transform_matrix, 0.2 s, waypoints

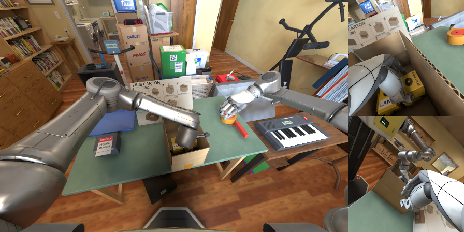R 554 -275 1032, -3 30 -95, -30 91 30, 10, tips 16 37 134, 25 63 135, 6 64 135, -11 64 131. L 514 -93 887, 5 -25 -97, -98 -22 0, 37, tips 12 -13 134, 17 -84 136, 7 -48 67, -11 -46 60. Base. Head 0 46. Camera 137 -3 1466, 70 0 -72, 0 -100 0
right matrix: -0.954 -0.299 -0.030 0.554 -0.294 0.907 0.302 -0.275 -0.063 0.297 -0.953 1.032; gripper: 0.010; thumb: 0.016 0.037 0.134; index: 0.025 0.063 0.135; middle: 0.006 0.064 0.135; ring: -0.011 0.064 0.131
left matrix: 0.213 -0.975 0.055 0.514 -0.942 -0.220 -0.252 -0.093 0.258 0.002 -0.966 0.887; gripper: 0.037; thumb: 0.012 -0.013 0.134; index: 0.017 -0.084 0.136; middle: 0.007 -0.048 0.067; ring: -0.011 -0.046 0.060
base: 0.000 0.000 0.000
head: -0.001 0.798

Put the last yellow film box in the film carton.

right matrix: -0.954 -0.300 -0.030 0.555 -0.294 0.907 0.301 -0.274 -0.063 0.296 -0.953 1.032; index: 0.025 0.064 0.135; middle: 0.006 0.064 0.136; ring: -0.011 0.065 0.132
left matrix: 0.222 -0.973 0.058 0.515 -0.941 -0.230 -0.249 -0.092 0.256 0.000 -0.967 0.887; gripper: 0.047; thumb: 0.011 -0.007 0.134; index: 0.017 -0.093 0.136; middle: 0.007 -0.047 0.075; ring: -0.011 -0.045 0.066
base: 0.000 0.001 0.000
head: -0.004 0.798
